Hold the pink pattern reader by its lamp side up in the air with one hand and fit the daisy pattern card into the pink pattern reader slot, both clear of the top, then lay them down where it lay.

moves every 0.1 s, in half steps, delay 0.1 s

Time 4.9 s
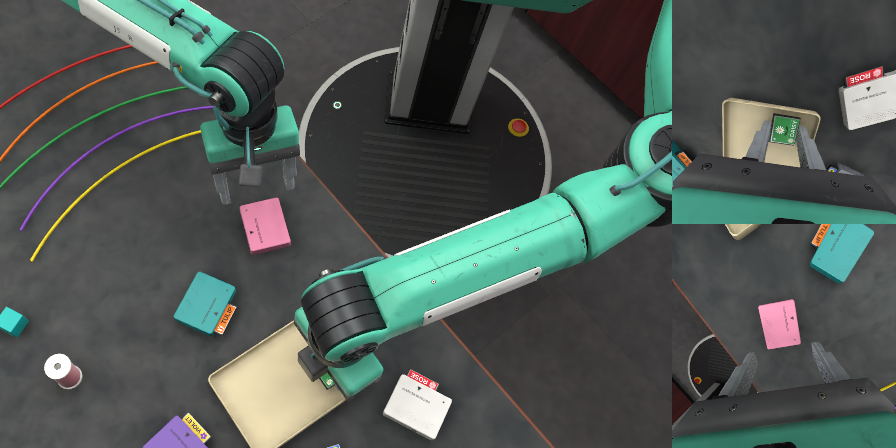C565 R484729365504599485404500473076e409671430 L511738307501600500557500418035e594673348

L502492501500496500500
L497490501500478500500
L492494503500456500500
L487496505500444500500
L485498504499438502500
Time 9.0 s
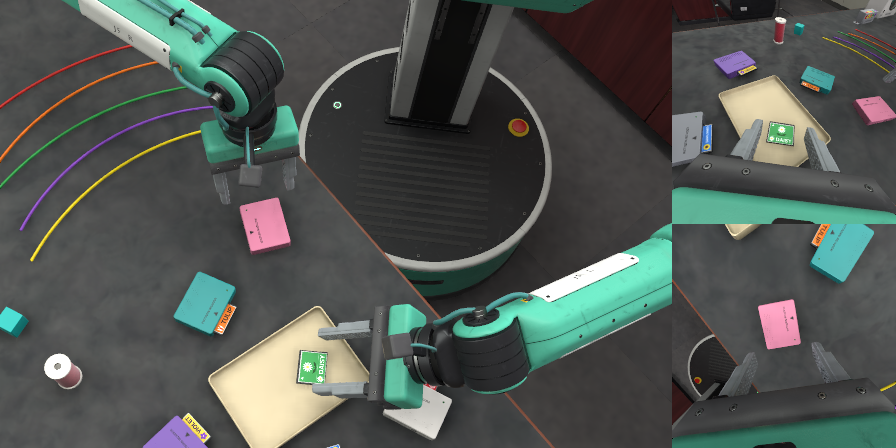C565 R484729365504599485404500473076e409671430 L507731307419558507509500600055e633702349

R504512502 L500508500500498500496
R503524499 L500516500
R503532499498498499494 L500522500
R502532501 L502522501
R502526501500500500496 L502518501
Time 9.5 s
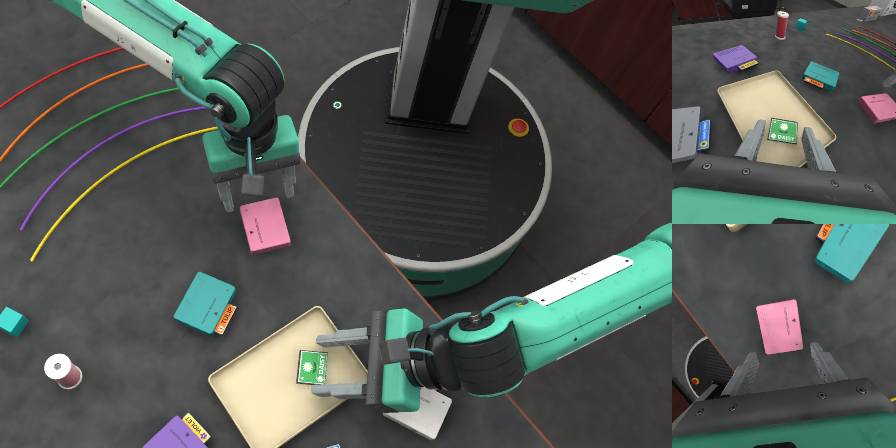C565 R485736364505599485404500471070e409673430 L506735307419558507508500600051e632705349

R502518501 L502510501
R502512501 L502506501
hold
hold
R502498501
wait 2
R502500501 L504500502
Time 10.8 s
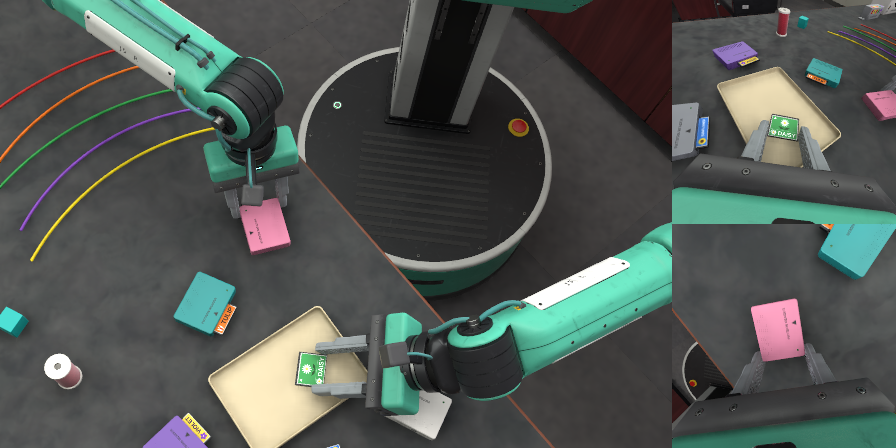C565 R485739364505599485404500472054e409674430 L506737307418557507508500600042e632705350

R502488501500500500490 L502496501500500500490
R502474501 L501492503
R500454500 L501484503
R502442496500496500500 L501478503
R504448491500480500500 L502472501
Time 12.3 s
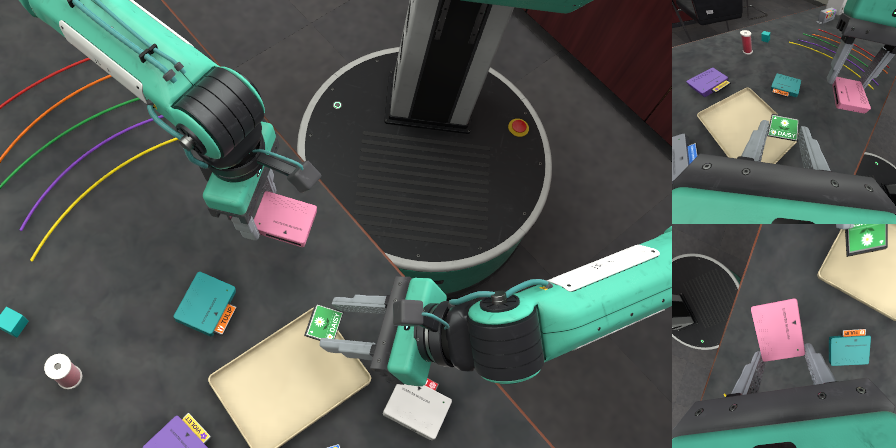C565 R486721352515599497476500403054e412670421 L510719317422558525531500595042e634698347

R502486477497434501500e514494465 L518476552500534500500
R502484477500434500500e515496463 L514478551500534500500
R502484477500436500500 L510482544502532501500
R502486477498436499500 L505484537503522499500
R502486477497434501500 L501488531501510498500
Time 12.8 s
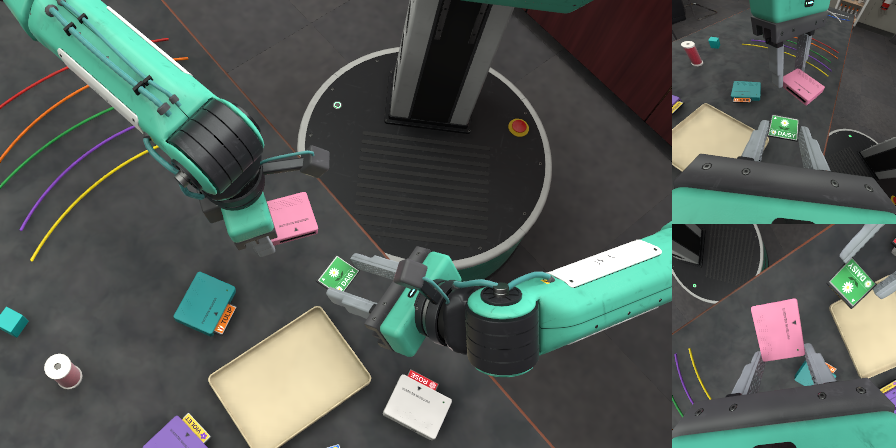C565 R486717345515599507541500409054e416669411 L513713331433557548558499582042e631697346

R504486478497434501500 L494490528498504499500
R504484478500438500500 L487494523
R501488483500452500500 L485496517
R501492489499468502500e512494479 L487498514
R502494496497484501500e508492488 L490498511
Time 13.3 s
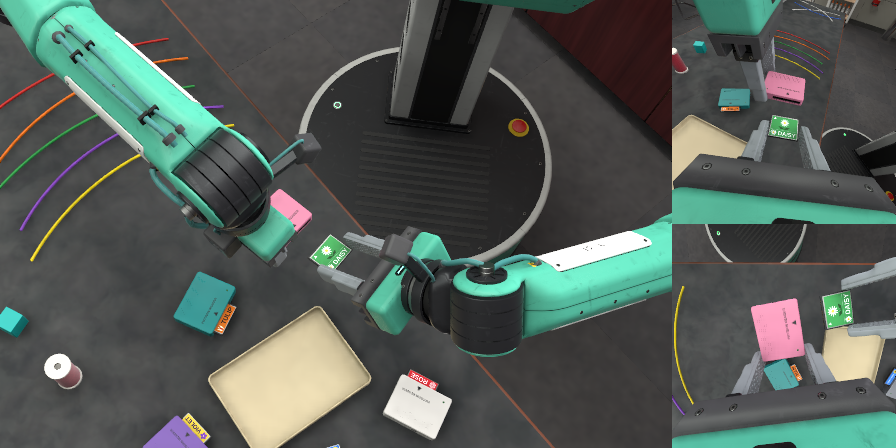C565 R486715340510599512578500437054e420669404 L510712336435558549559500580042e630696346

R502496501 L495498506
hold
hold
hold
hold
L497494505500498500500
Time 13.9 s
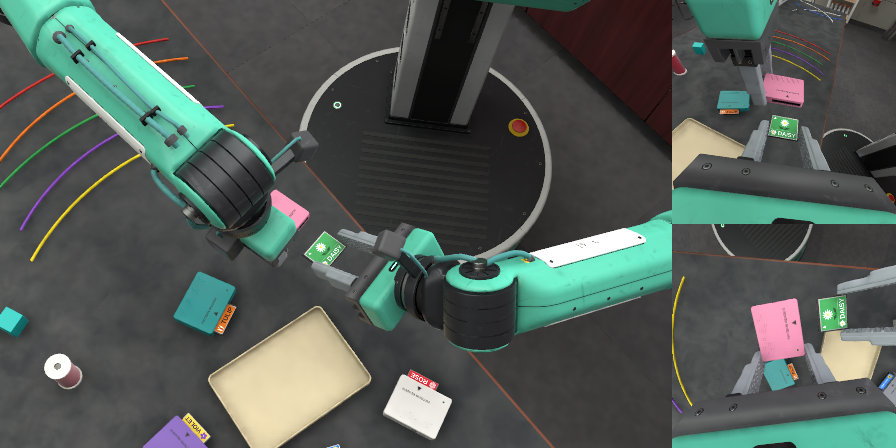C565 R486715340509599512581500441054e420668403 L509713336434558548559500581042e629696346

L494492508
L490490511498498499500
L488490512497498501500
L488494512
L491498509500498500500
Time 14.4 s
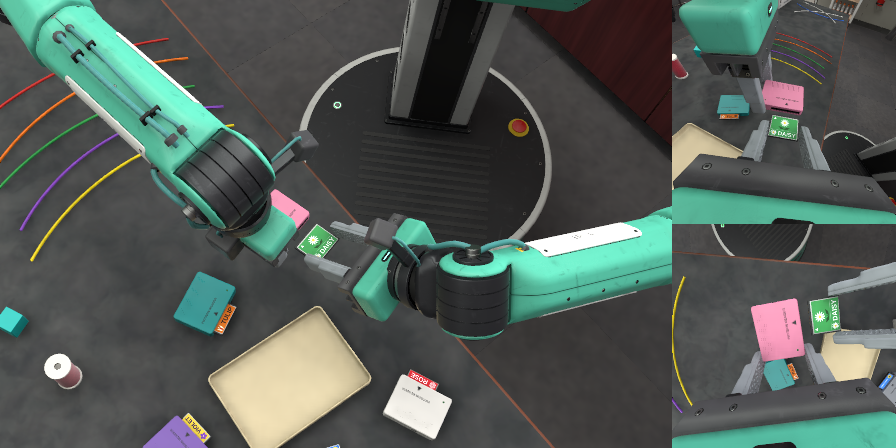C565 R486715340509599512581500441054e420668403 L505711339434558547558501582042e627695346

hold
hold
hold
L498498504
L496498505498502499500
L495498506
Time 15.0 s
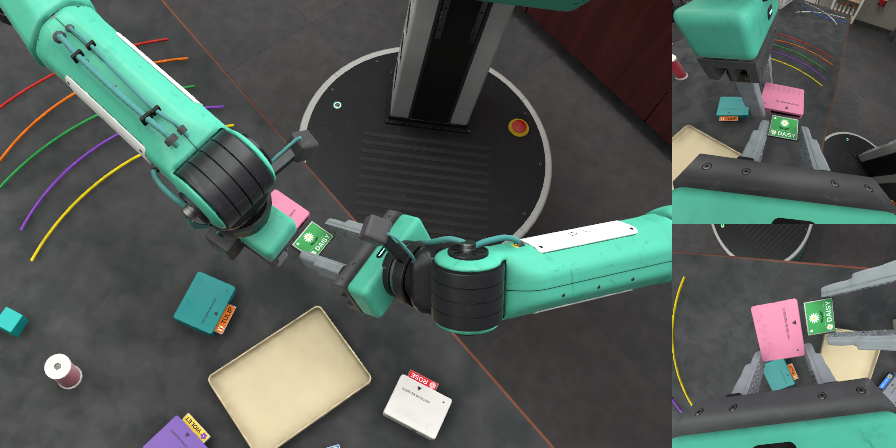C565 R486715340509599512580500441054e420668403 L504711339434559546557500582042e626695346

L495498506
L494498508
L494498508
L495498506
hold
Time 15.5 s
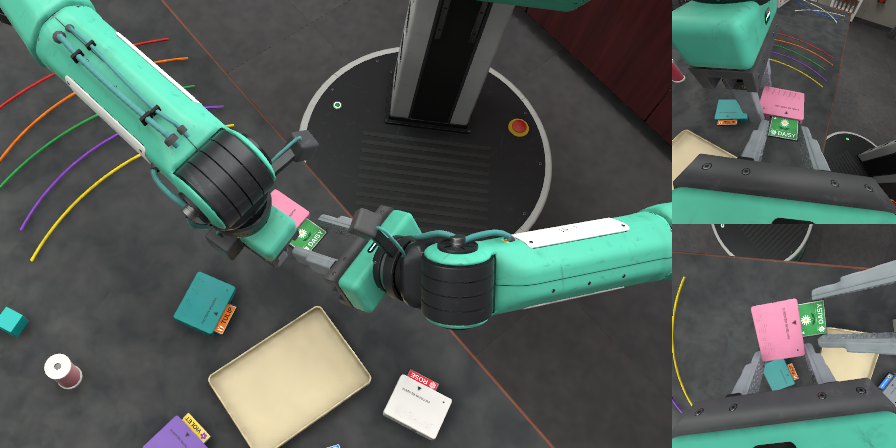C565 R486715340509599512581500441054e420668403 L502711341434559546558500582042e625695346

hold
hold
L500498504
L497498507
L491498509
L488498512
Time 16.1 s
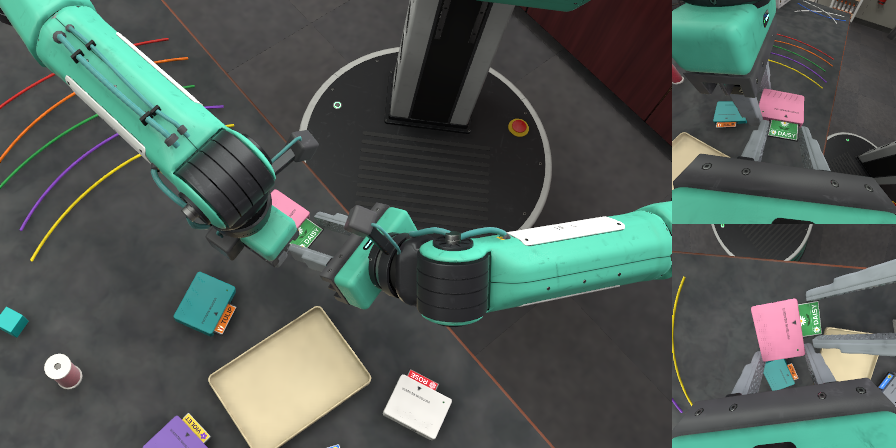C565 R486715340509599512581500441054e420668403 L501711341434559547558500582042e624695346

L486498516
L484498515
L483498518
R507496499501502498500 L480498519
L480496519
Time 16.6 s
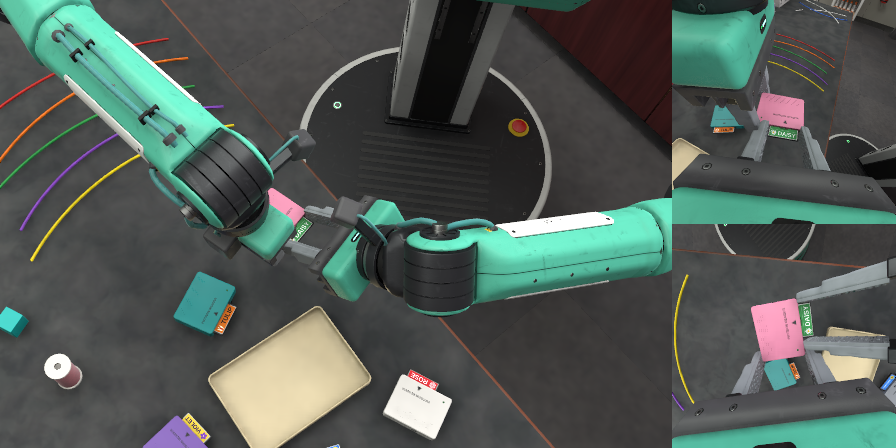C565 R485715340508599513581501442054e420668403 L498711344435560546557500582042e621694346

L483498517
hold
hold
L491496514
L496496509
L503496503
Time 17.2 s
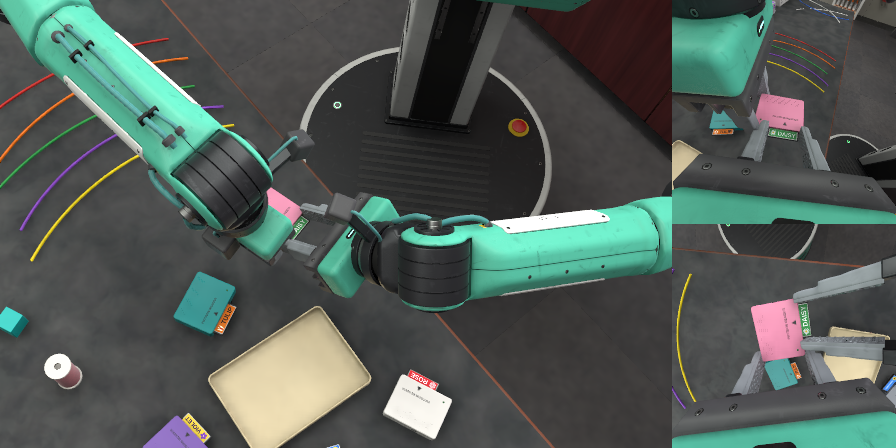C565 R485715340508599514581502442054e420668403 L497711344435561546557500582042e621694346

L509496500
L510498498
L508498497
L507498499
hold
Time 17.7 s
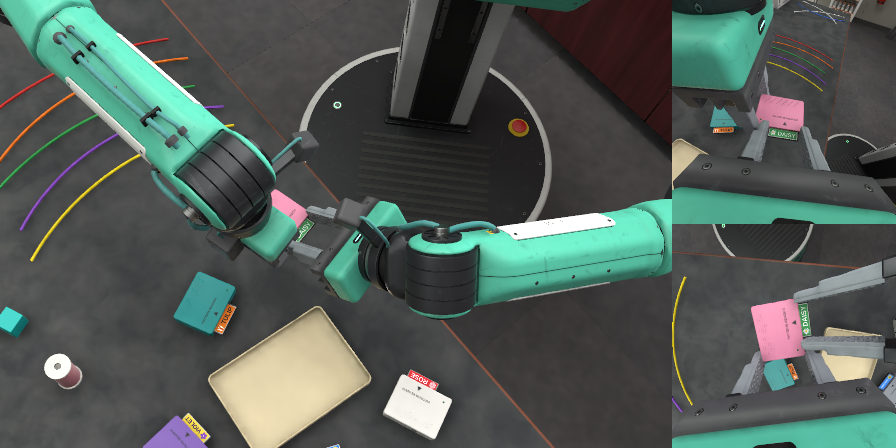C565 R486714339509599512581500441054e420668403 L499711343435559547558500581042e622695346

L504498500
hold
hold
L502498501
L501498503500498500510
L501498503500498500505
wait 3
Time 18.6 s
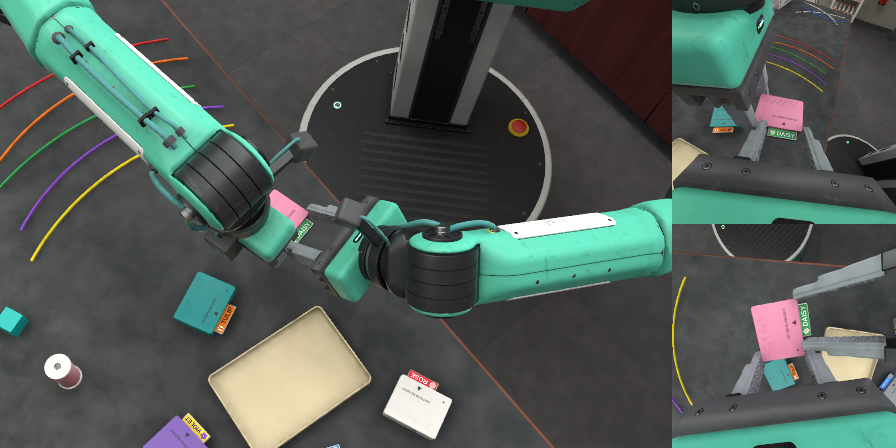C565 R486714339510599513580500440054e420668403 L499711343434559546558500582046e622695346

L505498498
L509498495
L518498489
R503498503500502500500 L528496482499500502509
R504500506500512500500 L544486472
R502504514502522501500 L559476463
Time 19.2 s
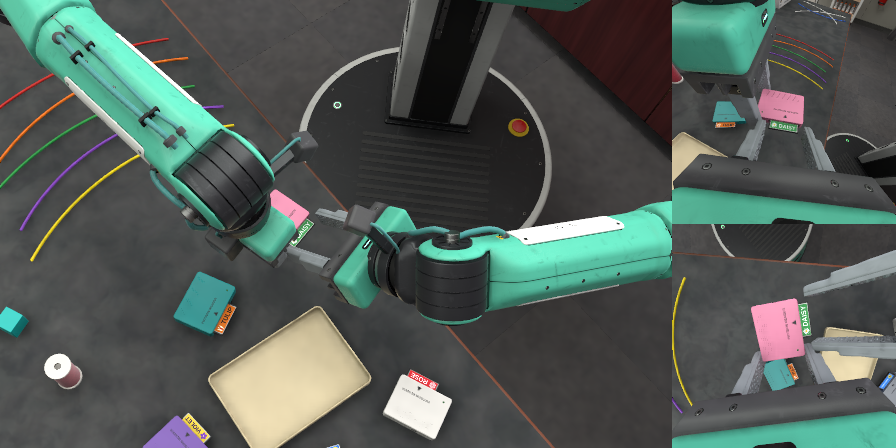C565 R486714339510599512580500440054e420668403 L502711341434559547558500581055e625695346

R502508519500542500500 L575466471
R502512525500558500500 L585462482
R502514529500568500500 L589458488
R503516528502568501500 L583460492
R501516527502568501500e486502531 L564468495
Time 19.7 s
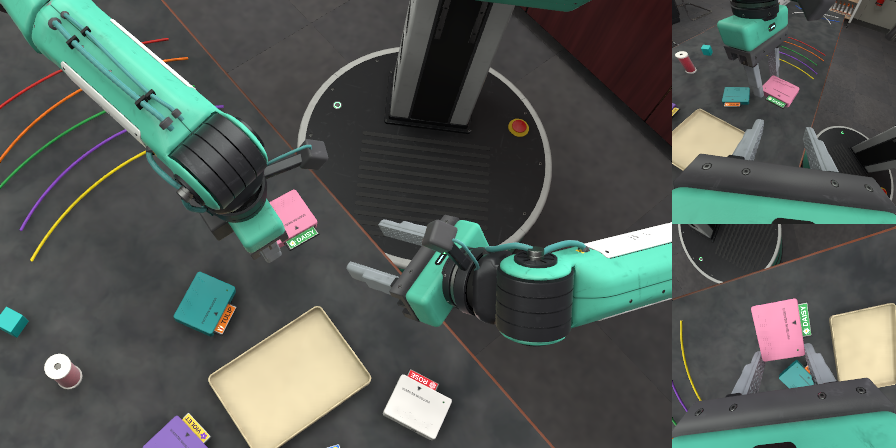C565 R486718344514599507549500413054e417670410 L522703334434559546557501582055e641692346

R500516529501568498500e487498533 L543480498
R500514529500568500500 L522490501
R500514529500570500500
R501514527500570500500
R501514527503568499500
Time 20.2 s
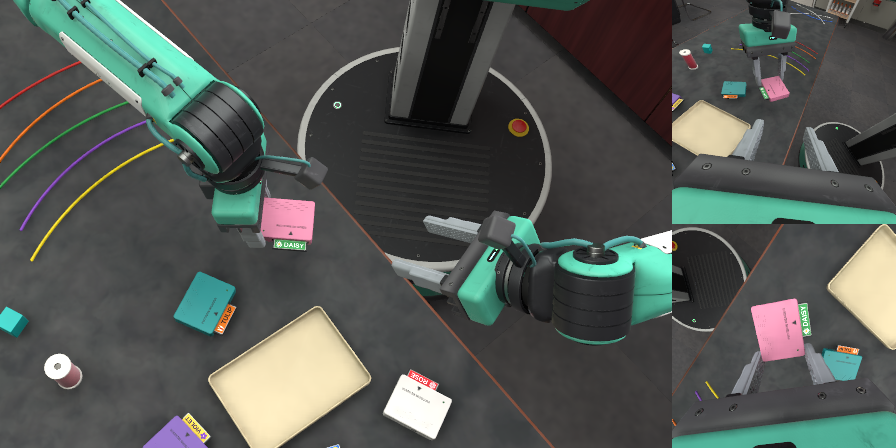C565 R486723352515599497481500402054e412670421 L531698333434559546558501582055e649690347

R501514527503568499500
R498516528500568500500
R498516528500568500500
R498514528500570500500
R499514526502570501500e498500508
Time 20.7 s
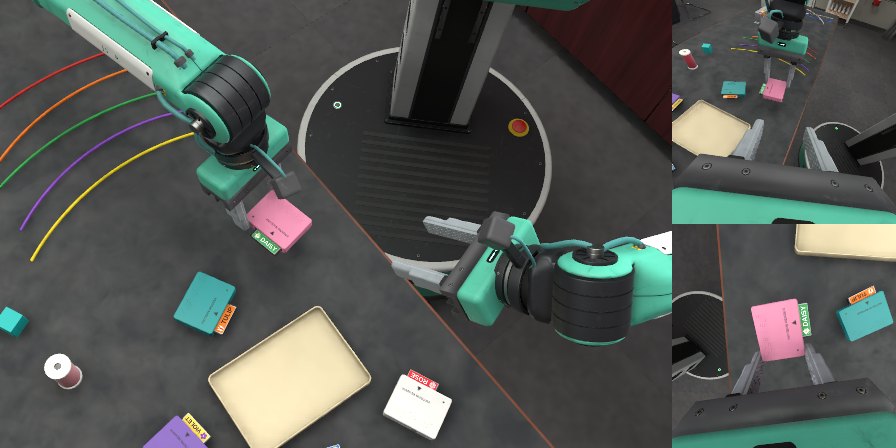C565 R485727359511599488426500432054e410671428 L531698333434559546558500582055e649691347

R498516523502566501500e497498507
R500526520500550500500
R501538518500530500500
R501538512500514500500
R500532504
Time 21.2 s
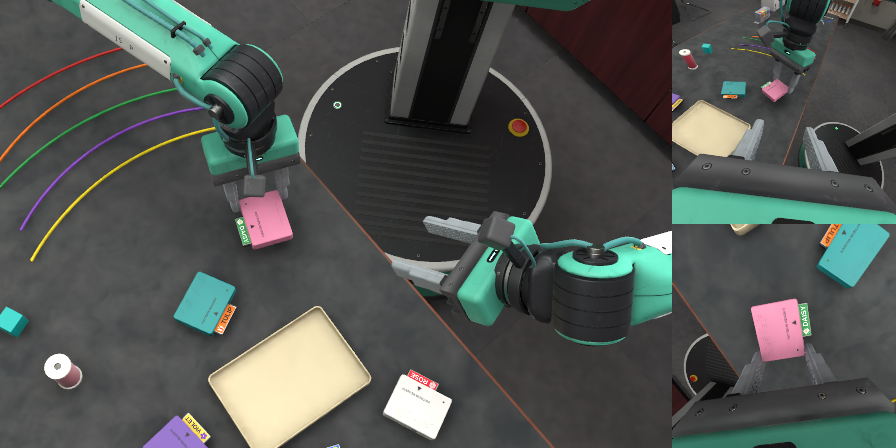C565 R485734364505599485405500470054e409672430 L531698333434559546558501582055e649691347

R501520503
R501510503
R502502501
hold
hold
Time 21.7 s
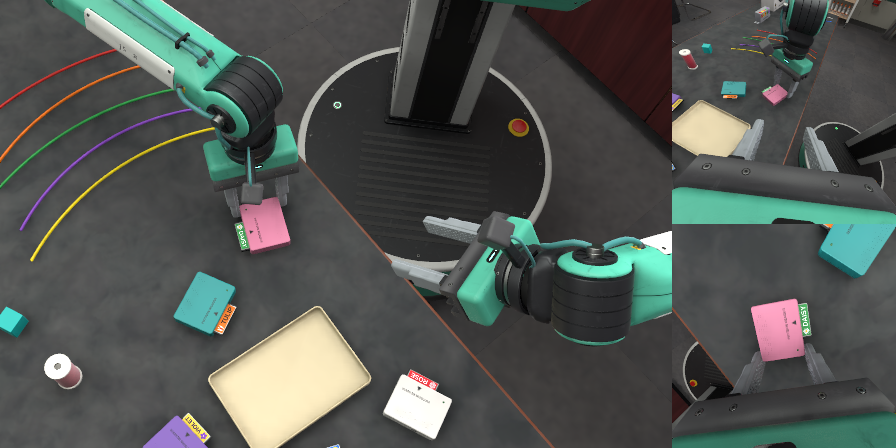C565 R485739364505599485404500472054e409674430 L531698333434559546558501582055e649691347

R502500501500500500514
hold
hold
hold
R500494500
R502484501
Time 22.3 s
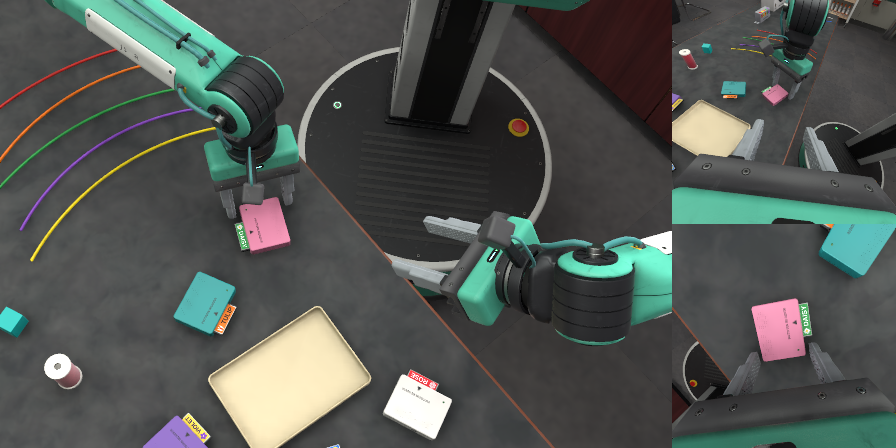C565 R485739364505599485404500472068e409674430 L531698333434559546558501582055e649691347

R501466503
R503442503500500500503
R504420502500500500509
R504400502
R502404501500500500503
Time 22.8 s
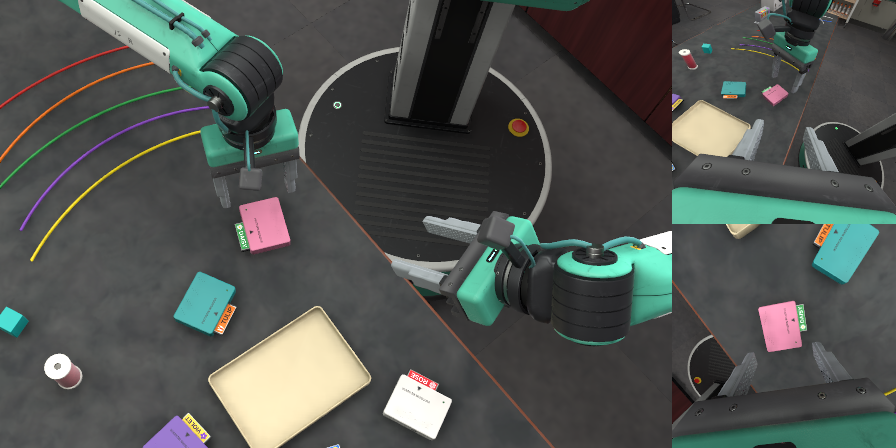C565 R485728364505599485404500472077e409671430 L531698333434559546558501582055e649691347

R502428501
R502456501
hold
hold
hold
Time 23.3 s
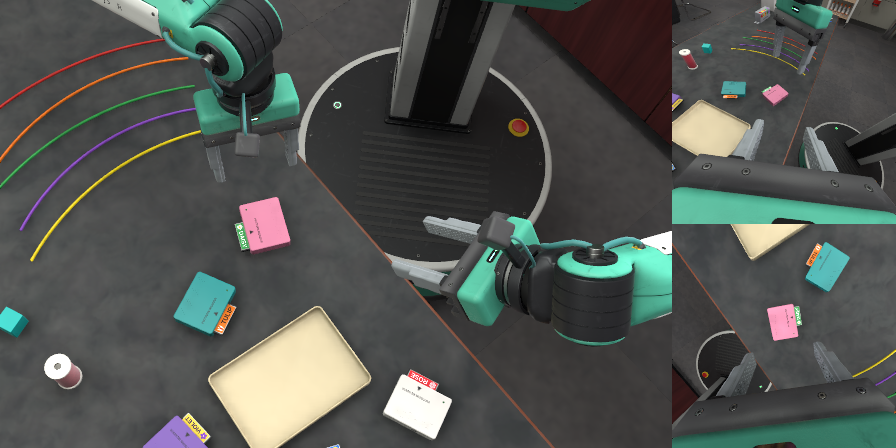C565 R485712364505599485404501472080e409667430 L531699333434559546558500582055e649691347

hold
hold
hold
hold
hold
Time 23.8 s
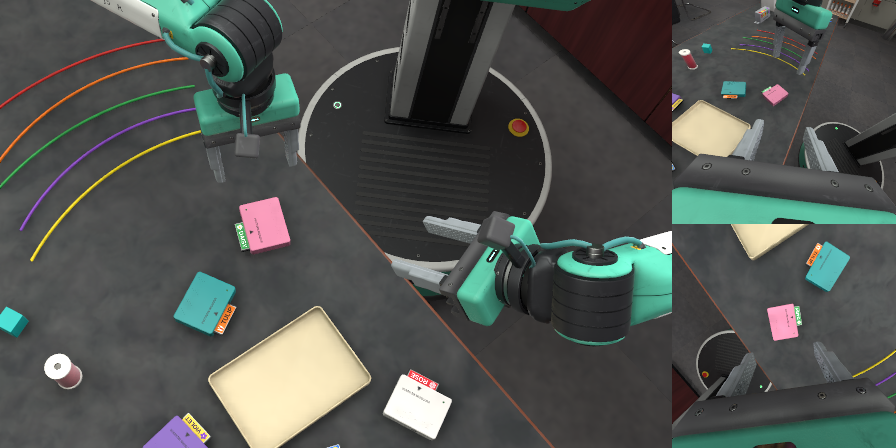C565 R485712364505599485404501472080e409667430 L531698333434559546558500582055e649691347

hold
hold
hold
hold
hold
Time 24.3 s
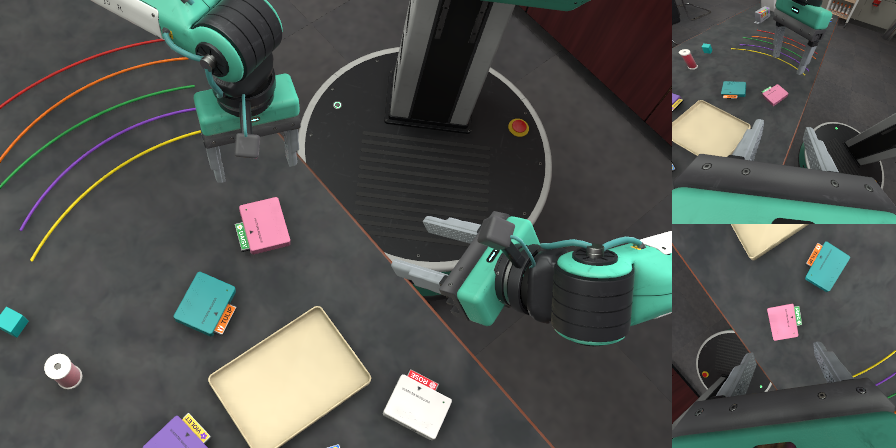C565 R485712364505599485404501472080e409667430 L531698333434559546558500582055e649691347

done
